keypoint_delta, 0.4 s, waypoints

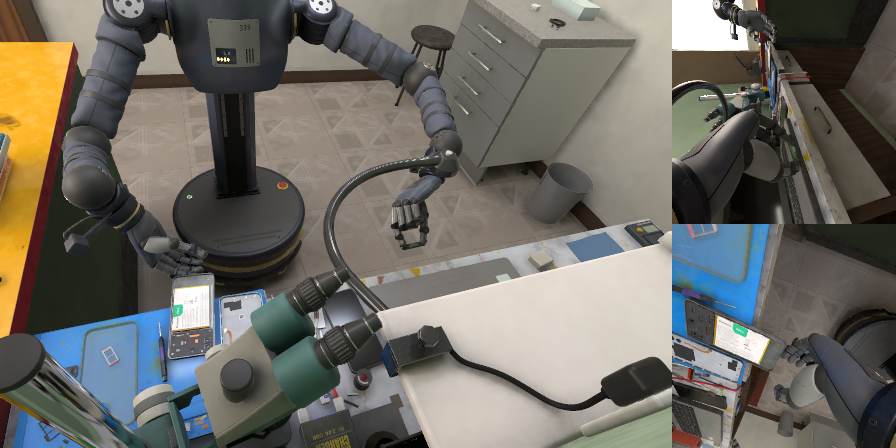R -181 628 427, 96 27 -5, -27 96 -2, 45, tips 10 27 124, 21 87 126, 4 87 126, -12 87 122, -28 90 109. L 260 614 525, 22 64 -74, 94 8 34, 20, tips 17 -23 126, 21 -73 126, 6 -43 74, -10 -40 66, -21 -39 60. Camera 1427, 11 74 66, 99 -14 0

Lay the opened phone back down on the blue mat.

R504474516497518471489516481t500500500i500500500m500500500r500499500l500499500 L500500500486499495515501505t500495499i500505499m500500500r500500499l500500500
